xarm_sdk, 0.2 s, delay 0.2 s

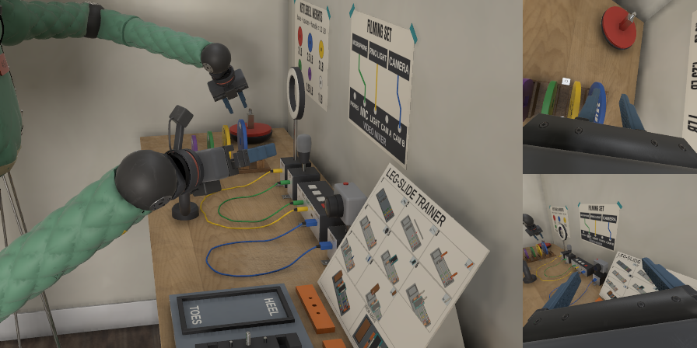R 563 -586 372, 83 56 -7, 55 -77 31, 110. L 804 415 195, 39 42 -82, 92 -14 37, 36. Base. Camera 291 -1665 738, 26 91 -34, 96 -28 -1
right.set_servo_cartesian([563.5, -585.8, 372.2, 103.2, -71.2, 111.5])
right.set_gripper_position(850)
left.set_servo_cartesian([803.8, 414.9, 194.8, 156.0, -26.3, 92.3])
left.set_gripper_position(277)
base.move(0.0, 0.0, 0.0)

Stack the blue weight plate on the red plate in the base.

right.set_servo_cartesian([563.0, -586.2, 372.1, 103.1, -71.2, 111.6])
left.set_servo_cartesian([805.4, 333.6, 180.4, 174.1, -34.0, 87.3])
